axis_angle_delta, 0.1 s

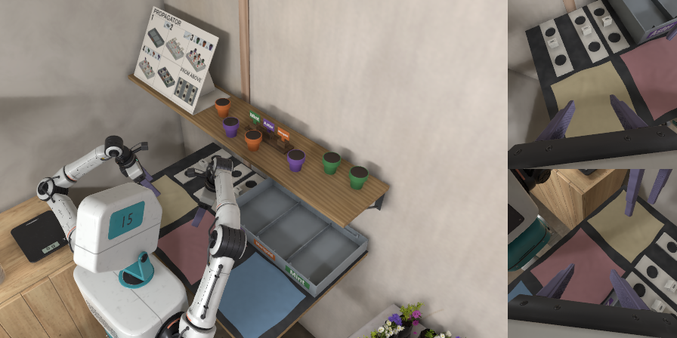R 400 106 1019, -19 33 -93, 85 53 1, 86. L 386 366 998, 37 -11 -92, -34 -94 -2, 85. Base. Camera -229 -747 2153, 55 51 -66, 68 -74 -1

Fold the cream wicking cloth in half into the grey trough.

right position: -0.2 1.4 -0.4; rotation: 0.33 0.31 -0.89 4.0; gripper: 8.3
left position: 0.4 1.0 -0.2; rotation: -0.12 -0.12 0.99 9.2
base: 0.0 0.0 0.0
